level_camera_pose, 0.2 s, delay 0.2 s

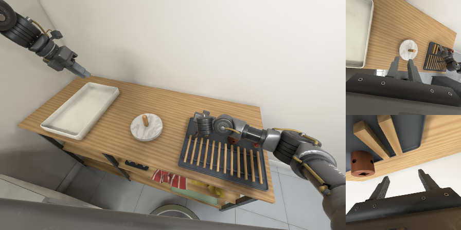R 180 614 505, 19 62 76, -95 -8 30, 78. L -376 334 502, 38 89 24, 91 -32 -27, 24. Base. Camera 727, 0 77 64, 100 0 0
R545654376519562576405492530078 L406583375538589524591468473024 B500500500

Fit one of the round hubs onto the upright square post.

R571654371556558559428499569078 L406584375
